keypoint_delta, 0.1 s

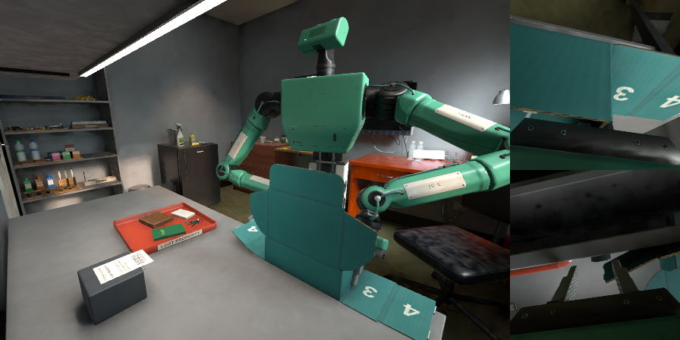R 0 408 843, -67 29 -68, 71 0 -70, 54. L 238 408 510, -33 88 -34, 73 1 -69, 3. Base. Camera 429, 0 23 97, 100 2 0

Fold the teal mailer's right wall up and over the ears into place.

R505445486508518502502519508 L502510502496498501503498495 B500500500
